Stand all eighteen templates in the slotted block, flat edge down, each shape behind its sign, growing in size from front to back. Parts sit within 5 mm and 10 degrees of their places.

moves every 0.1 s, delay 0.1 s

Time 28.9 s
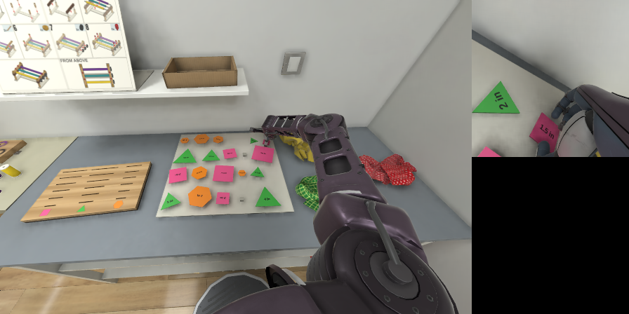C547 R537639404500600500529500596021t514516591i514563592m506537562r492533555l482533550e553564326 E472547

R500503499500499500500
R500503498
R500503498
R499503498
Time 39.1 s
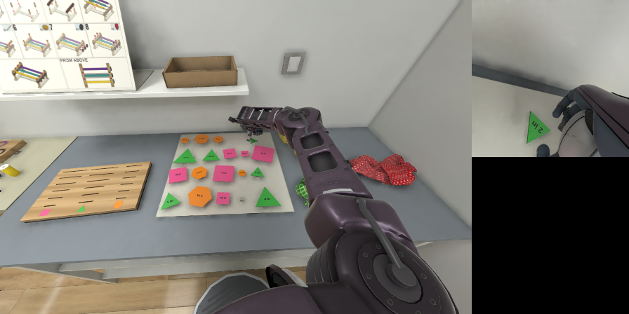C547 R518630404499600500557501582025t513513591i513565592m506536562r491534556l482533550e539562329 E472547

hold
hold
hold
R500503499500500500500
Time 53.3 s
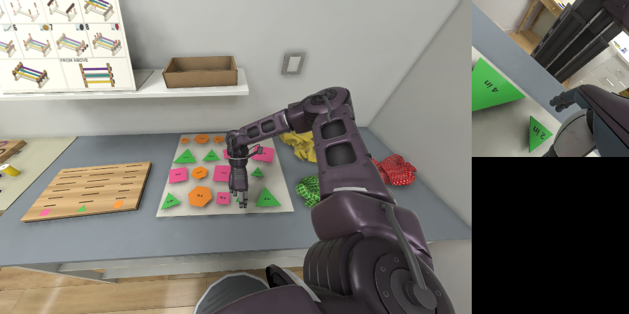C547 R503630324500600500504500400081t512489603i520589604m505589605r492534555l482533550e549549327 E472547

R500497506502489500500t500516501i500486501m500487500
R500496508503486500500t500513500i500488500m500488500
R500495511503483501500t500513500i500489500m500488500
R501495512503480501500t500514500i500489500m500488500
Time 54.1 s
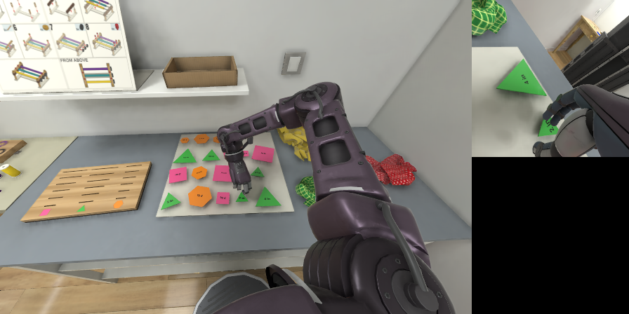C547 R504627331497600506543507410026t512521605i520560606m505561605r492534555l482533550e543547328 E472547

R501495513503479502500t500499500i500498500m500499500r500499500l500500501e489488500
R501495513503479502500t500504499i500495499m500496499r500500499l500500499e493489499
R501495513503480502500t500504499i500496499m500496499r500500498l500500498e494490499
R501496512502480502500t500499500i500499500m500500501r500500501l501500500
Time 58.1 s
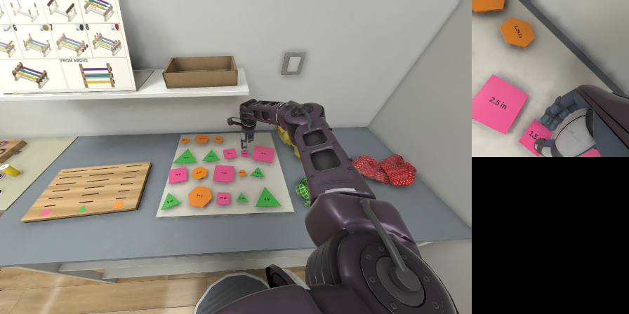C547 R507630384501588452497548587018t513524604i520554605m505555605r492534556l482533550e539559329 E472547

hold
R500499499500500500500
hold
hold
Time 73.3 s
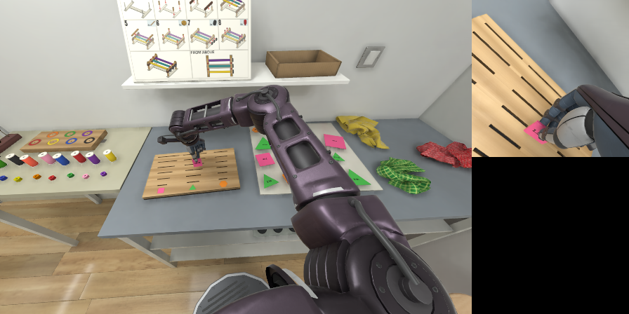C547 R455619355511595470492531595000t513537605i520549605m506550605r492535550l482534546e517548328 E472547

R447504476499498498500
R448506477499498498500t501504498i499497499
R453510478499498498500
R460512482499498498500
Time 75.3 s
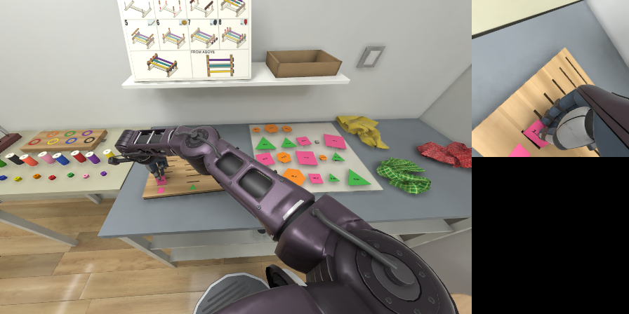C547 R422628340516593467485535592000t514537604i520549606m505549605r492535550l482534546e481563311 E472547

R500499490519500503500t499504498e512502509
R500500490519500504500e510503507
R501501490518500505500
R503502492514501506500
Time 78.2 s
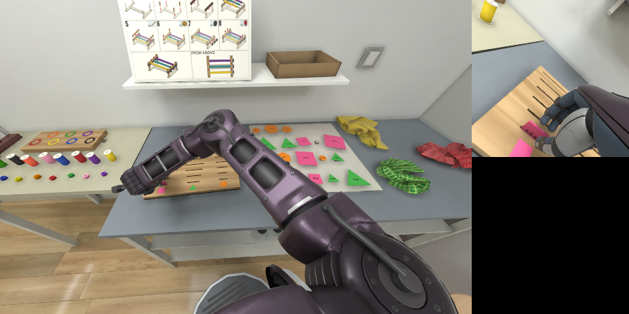C547 R426628336496599509485490598017t512524605i520554606m505554605r492534555l482534549e491557318 E472547

R544491503498502499500
R553494502497502499500e536472514
R556497503497502499500e534467510
R557498503497502499500e539473509
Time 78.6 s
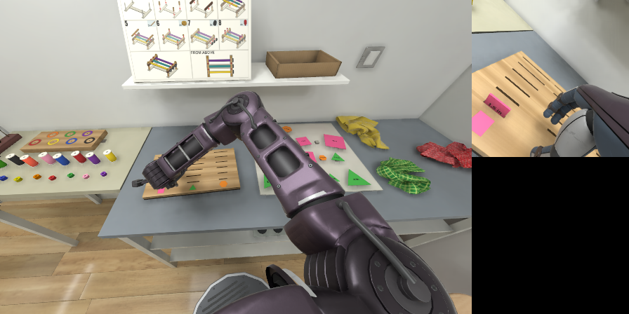C547 R444625337497600507488493599039t512513605i520565606m505565605r492534556l482533550e503550324 E472547

R557499503497502499500e547485510
R558499503497502499500e550491508
R557499503497502499500e556496506
R557499503497502499500e558499502
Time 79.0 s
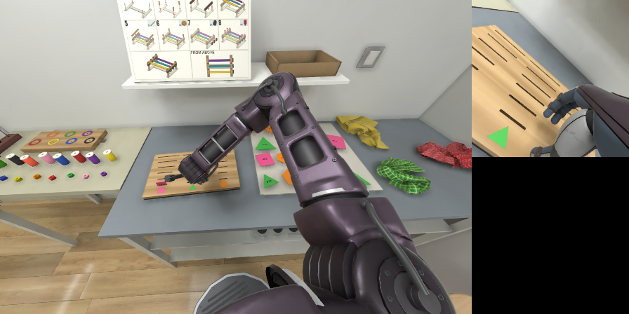C547 R466624339497600503490497599040t512513605i520566606m505565605r492534556l482533550e521542328 E472547

R557499503497502499500
R557499503497502499500
R556500503497502499500e565510487
R556500503497502499500e573521480
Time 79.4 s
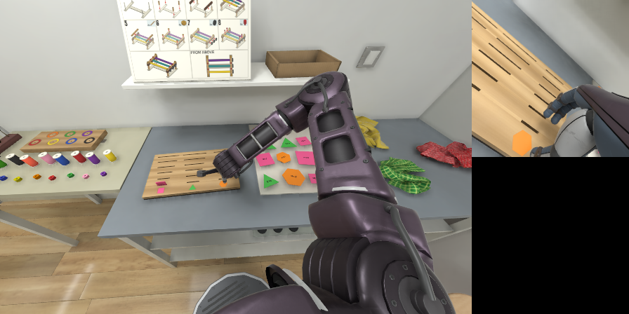C547 R489624340498600499493501600040t512513605i520566606m505565605r492534556l482533550e544542328 E472547

R557500503497502499500e574526472
R557499504498502499500e570522465
R557499503498502499500e562522459
R556499503497502499500e557519455
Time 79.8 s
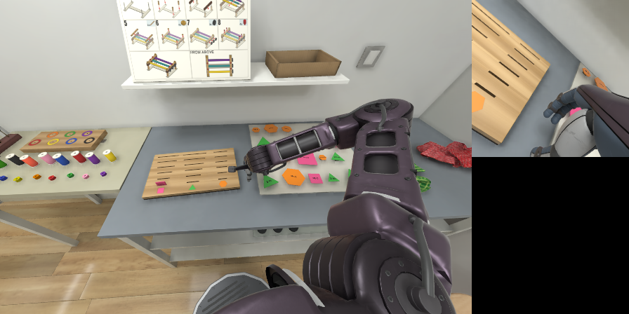C547 R512624342499600495495505600040t512513605i520566606m505565605r492534556l482533550e572550317 E472547

R557500504497502499500
R557499504497502499500
R557499504498502499500
R557499504498502499500
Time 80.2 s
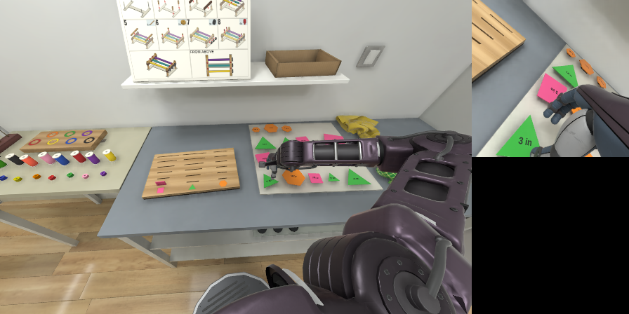C547 R535623344499600491498509600040t512513605i520566606m505565605r492534556l482533550e592556299 E472547

R556500504497502499500
R556501504
R556504504497501499500
R554508503497502499500
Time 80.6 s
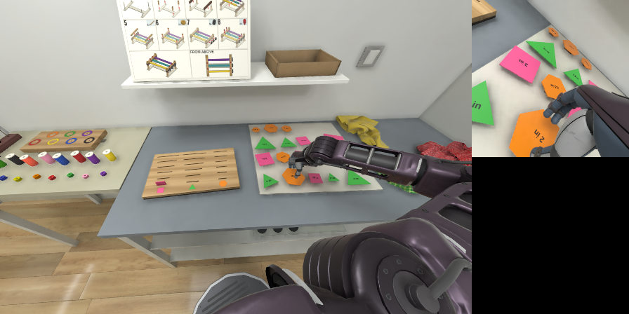C547 R558624345499599487500513599040t512513605i520566606m505565605r492534556l482533550e602560281 E472547

R549511503
R542513503498501500500
R531512502e501501495
R520510502499501499500e500504498
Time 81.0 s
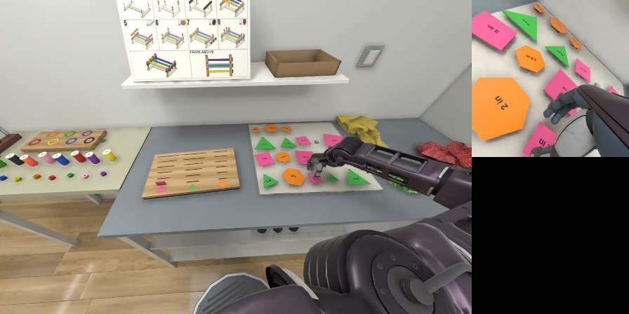C547 R576628347499599484502516599040t512513605i520566606m505565605r492534556l482533550e605560273 E472547

R510505501e500503499
hold
hold
hold
hold
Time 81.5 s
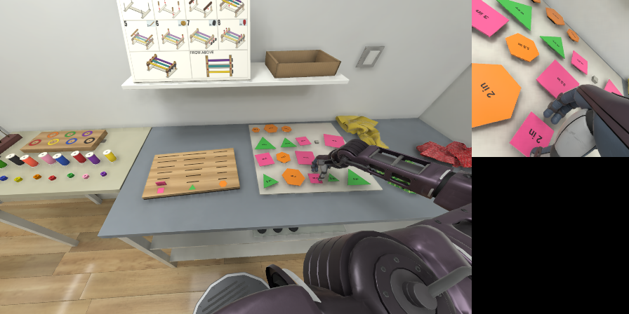C547 R581631347500599483503517599040t512513605i520566606m505565605r492534556l482533550e605561272 E472547

R498500500
R498500501
R498500501
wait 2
R498505499
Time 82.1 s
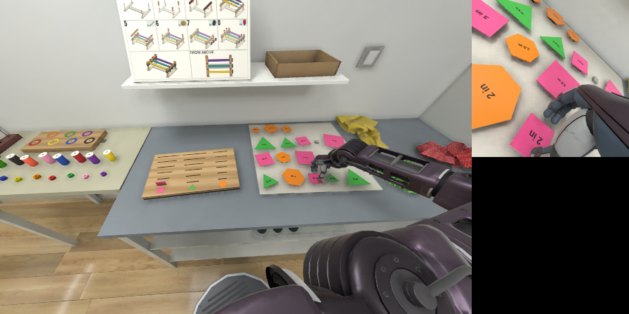C547 R580631347500599483503517599040t512513605i520566606m505565605r492534556l482533550e605561273 E472547

R497509499500500501500
R497510499
R498508500
R499506499
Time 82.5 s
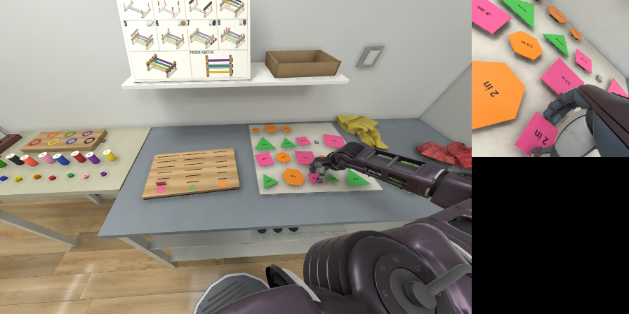C547 R580634347499599483503517599040t512513605i520566606m505565605r492534556l482533550e605561274 E472547

hold
R499501500
R499500500
hold
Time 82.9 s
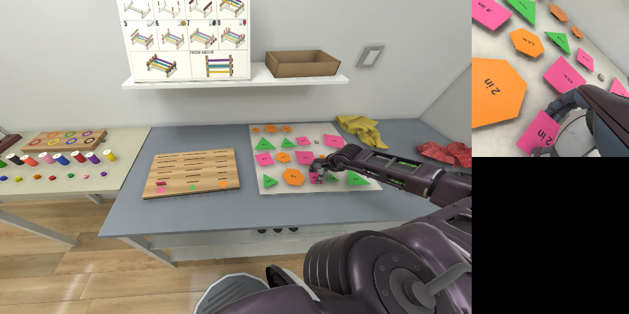C547 R580635347499599483503517599040t512513605i520566606m505565605r492534556l482533550e604561275 E472547

hold
R499500499499500499500t500502500i500498500m500498500
R500500498498500499500t501507499i499497499r500500499
R499500497497500499500t501511498i499494499m500496499r500500498l500500498
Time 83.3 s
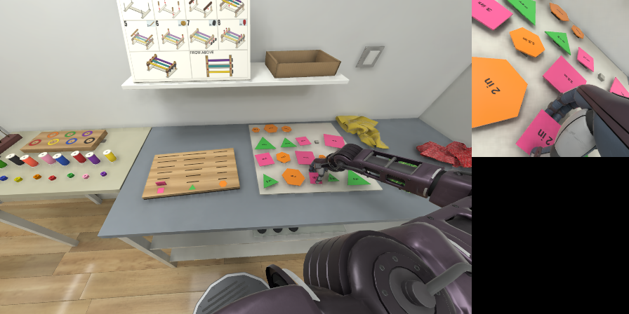C547 R580635347500598483503517598038t512514605i520565606m505565605r492534556l482533550e604561275 E472547

R499500497496500500500t501515497i499493499m500494499r500500497
R499498499494500500500i500494500m500494499l501500498
R499497500492500500500t500505500i500497500m500497500r500500498l501500498
R499497500494500500500t499491502i501502501m500501501r500500502l500500502
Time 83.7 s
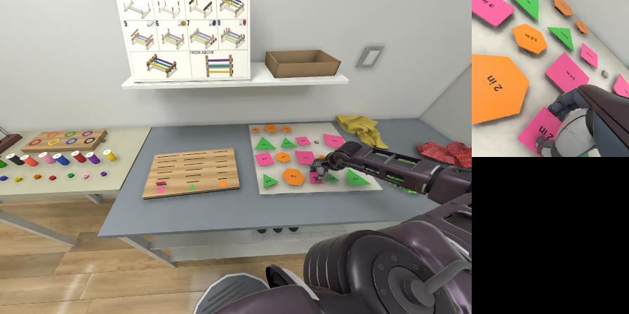C547 R580635346500597476503524597020t513527602i520559605m505560604r492534553l483533548e604560276 E472547

Rt499488502r500500502l500500501
R499499499t499491502
Rt500497501r500500501l500500501
Rt500501500r500500501
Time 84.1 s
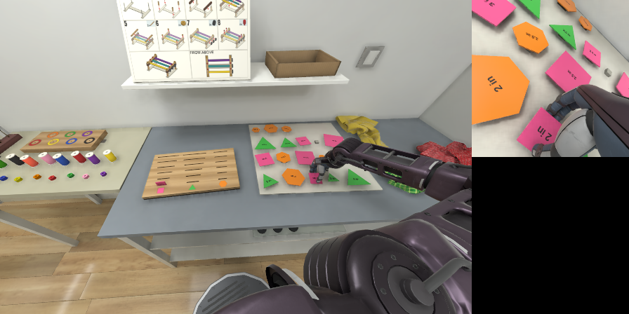C547 R580635346500596472503528596032t512517605i520561606m505562605r492534554l482533549e604560278 E472547

hold
Rm501499500l500500501
R500500500m500499500
hold
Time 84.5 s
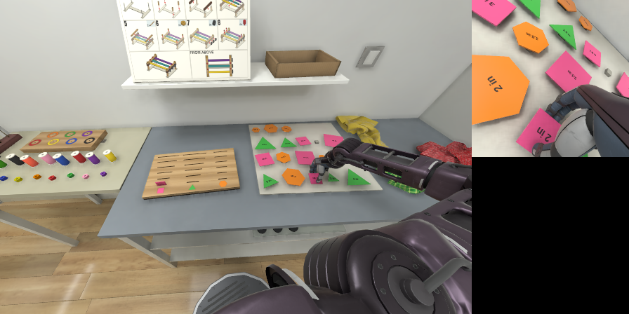C547 R580635346500596472503528596030t512518605i520561606m506561605r492534555l482533550e604560278 E472547

hold
hold
R499499500497500500500t500505500i500493500m500495500
R498499501495501500500
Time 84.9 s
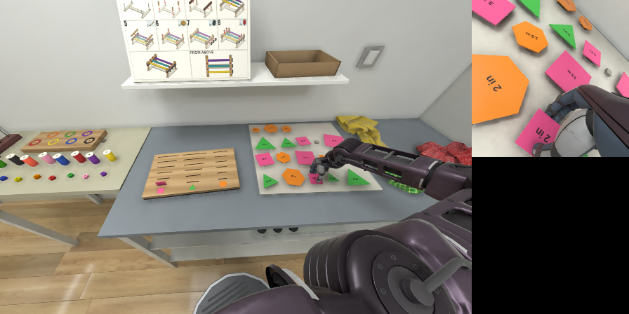C547 R580635346500596472503528596030t512518605i520561606m505561605r492534555l482533550e603560278 E472547

R498499503493501500500t500505500i499495500m500499500
R499499503492500501500t500505500i499499499m500501499
R499499503491500501500t500504500
R499498503491500500500t500505500
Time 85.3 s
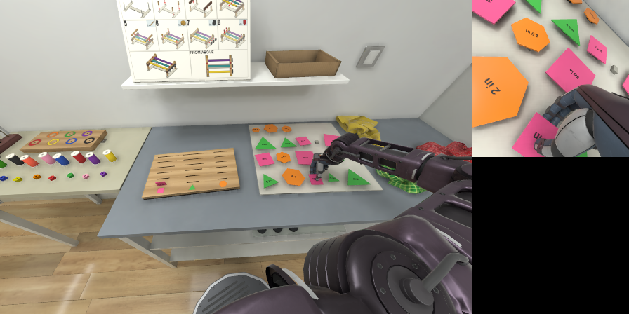C547 R580634347499593463503537593021t513525605i520557606m505560605r492534555l482533550e602559282 E472547

R499498503t500505500
R499498503498500500500t500505500
R499498501t500505500
R499497501t500505500
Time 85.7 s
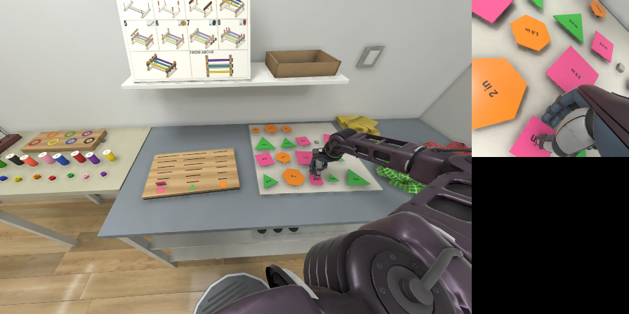C547 R580634348498590457503543590016t513530605i520557605m505560605r492534555l482533550e600558286 E472547

R499497501t500505500
R499496500
R499491494t500504498i500497499m500497499
R499485488t500502500i500496500m500496500
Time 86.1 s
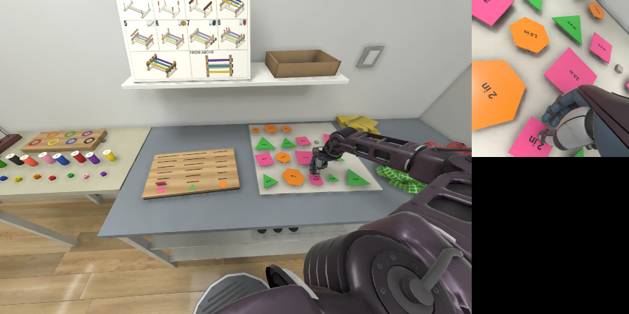C547 R580633348498590457503543590011t513535605i520557605m505560605r492534555l482533550e600558287 E472547

R499479488i500496500m500496500
R499477493i500497501m500496501
R499484498i500496500m500496500
Ri500495500m500495500
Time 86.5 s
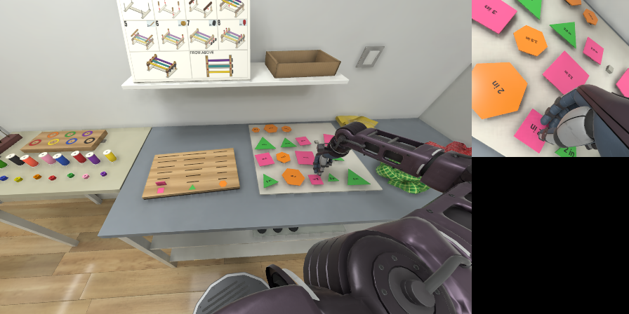C547 R580625345498590457503543590005t513537605i520553605m505555605r492534555l482533550e602559281 E472547

Ri500494500m500495500
Ri500495500m500495500
Ri500495500m500495500
R499500498501500500500t500484500i500511500m500507500
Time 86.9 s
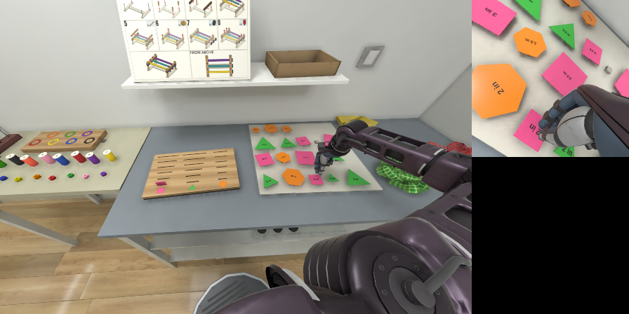C547 R580624345498590457503543590000t513537605i520546606m505550605r492534555l482533550e602559281 E472547

R499502497503499500500t500477500i500521500m500517500
R499504495506498499500t500478500i500519500e504507487
R499506494508498499500t500487499e505507484
R499507493510498500500
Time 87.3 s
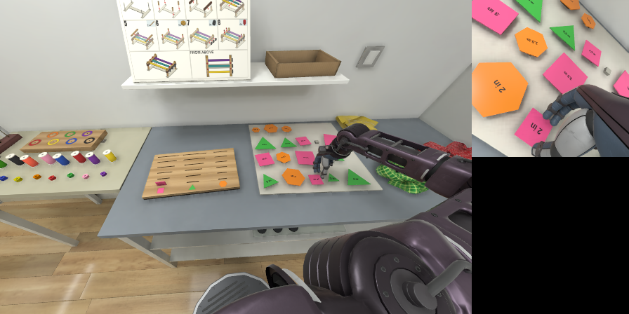C547 R580625343500592462502538592036t513516605i520564606m505564605r492534555l482533550e603559278 E472547

R499507492510498500500
R499507493510498500500
R499506494509498500500
R500506494508498500500
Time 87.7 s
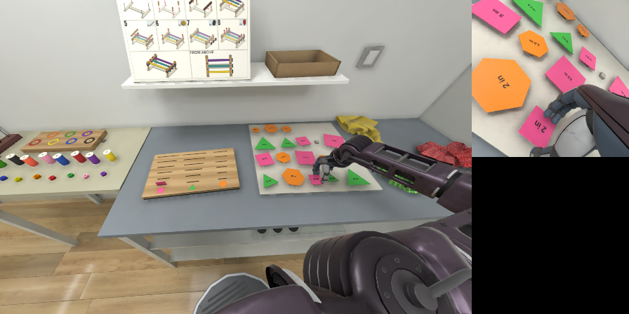C547 R580628341501597475499525597040t513513604i520566606m505566605r492534555l482533550e605561271 E472547

R500505495506498500500
R499505496505499500500
R498505498
R499505499
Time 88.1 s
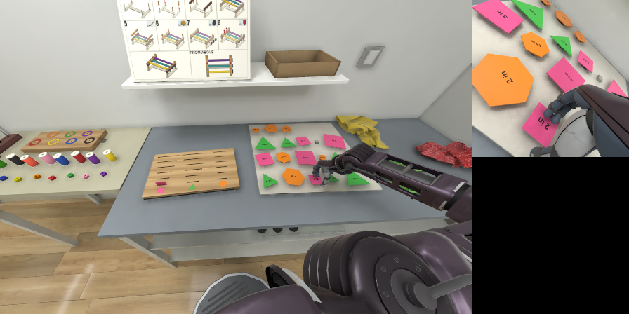C547 R580631340501599483497517598040t513513604i520566606m505566605r492534555l482533550e606562266 E472547

R499505501
R499504501
R499503501
R499502503i500501500
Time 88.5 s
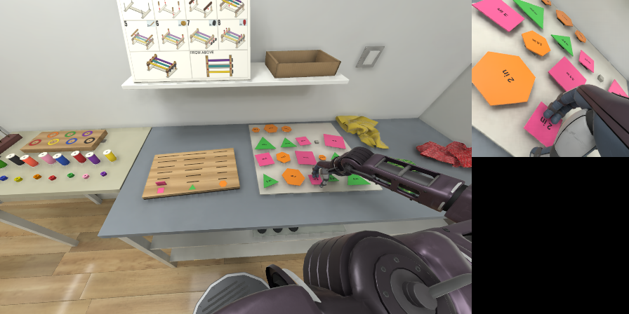C547 R580632340501599483497517599040t513513604i520565606m505566605r492534555l482533550e606563266 E472547

R499502506i500502500
R499502508
Ri500504500m500501500
R499500502
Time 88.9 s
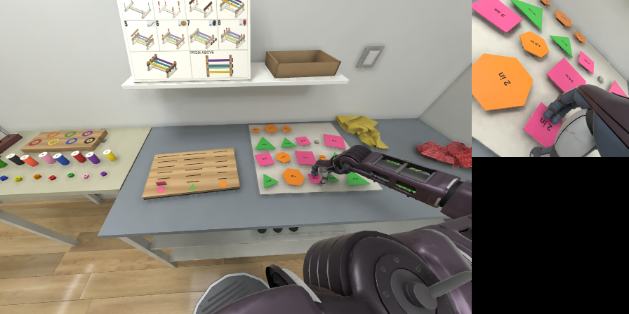C547 R580632343501599483497517599039t513513604i520564605m505565605r492534555l482533550e606562268 E472547

R499498500i500504500
R499497506i500504500
R498497515i500502500
R498501518i500499500
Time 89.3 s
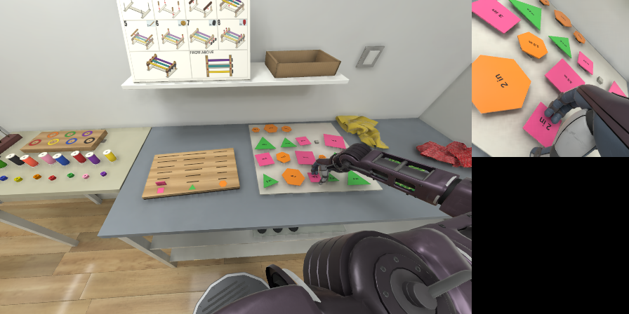C547 R580632344501599483497517599041t513513604i520568605m505566605r492534555l482533550e606562269 E472547

R498506511
R499508503i500498500
R500507499
R500506499
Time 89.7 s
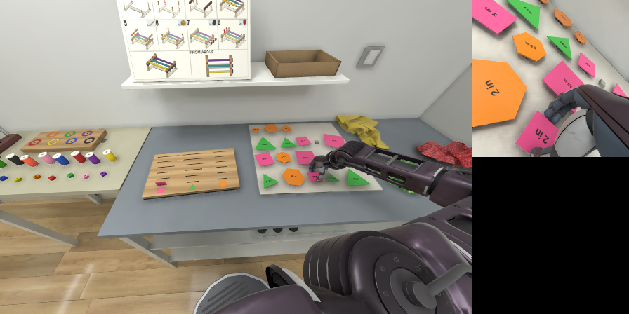C547 R580634348501599483497517598041t513513604i520567605m505566605r492534555l482533550e604561275 E472547

R499505500
hold
hold
hold
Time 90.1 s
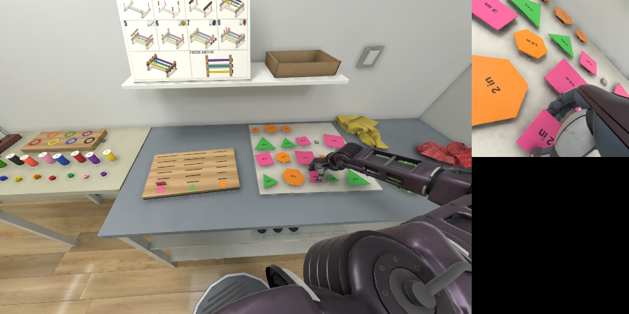C547 R580635348501599483497517598041t513513604i520566605m505566605r492534555l482533550e604561275 E472547

R499501498499500500500t500503500i500497500m500497500
R499501497498500500500t500505500i500495500m500495500
R499501497497500500500t500501500i500499500m500499500
R499501497496500500500t500506500i500498500m500498500r500500499l500500499
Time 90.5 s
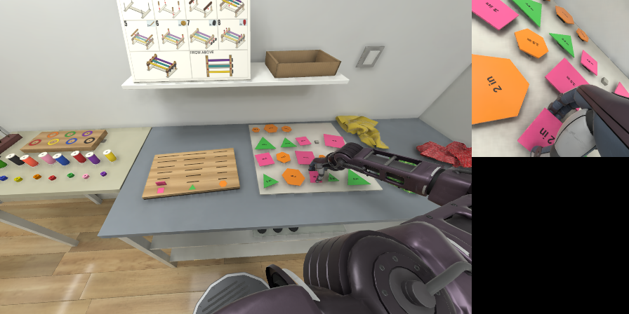C547 R580636347501598482497518598035t513515604i520563605m505563605r492534555l482533550e604561276 E472547

R500500498494500500500t500508499i500497500m500497499r500500498l500500498
R500498499492500499500t501509499i500495500m500496499r500500497l501500498
R499498500l501500498
Rt500496501i500501500m500501501r500500502l500500502
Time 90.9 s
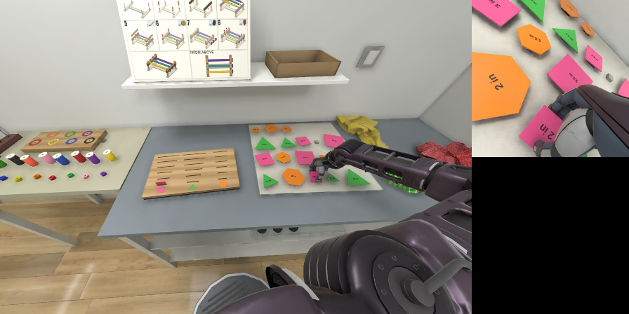C547 R580635347501596474497526596025t513522604i520560605m505560604r492534553l482533548e604560278 E472547

Rt499493501r500500502l500500502
Rt499493501
Rt500497500r500500501
Rt500500499
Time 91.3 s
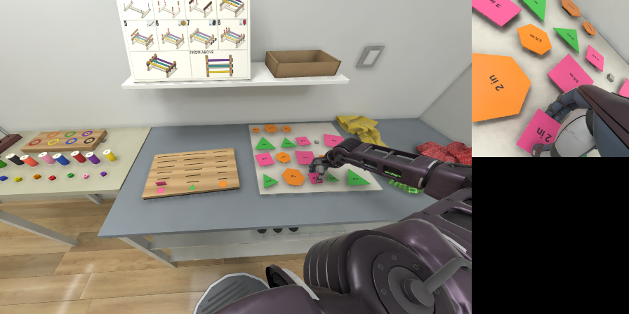C547 R580635347501596473497527596032t512517605i520562605m505561605r492534555l482533550e603560278 E472547

Rt500501500
R499499500499500500500t500505500i500496500m500495500
R500499501497500500500
R500499503494500500500t500505500i500496500m500495500
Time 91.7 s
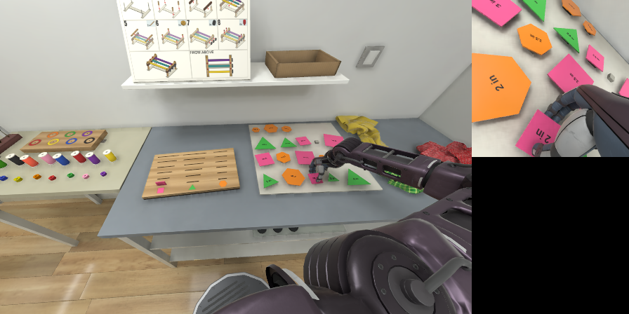C547 R580635347501596472497528596028t513519604i520560605m505559605r492534556l482533550e603560278 E472547

R499499504492500500500t500504500i500496500m500495500
R498499505491500500500t500504500i500496500m500495500
R499499504491500500500t500504500i500496500m500495500
R499498504492499500500t500504500i500496500m500494500
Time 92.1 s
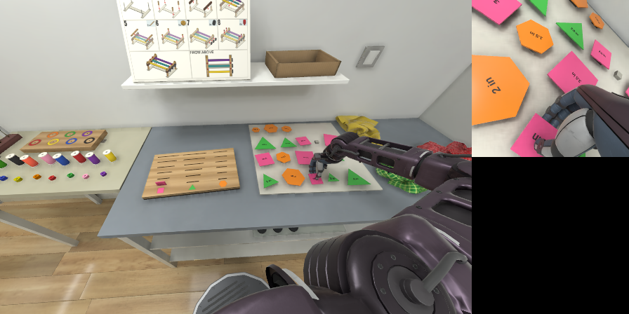C547 R580634348501593462497538593017t513524604i520555605m505553605r492534556l482533550e601559283 E472547

R499498503t500504500i500496500m500495500
R499497502498500500500t500504500i500496500m500494500
R499497500t500504500i500495500m500494499
R499496500t500505500i500495500m500499499
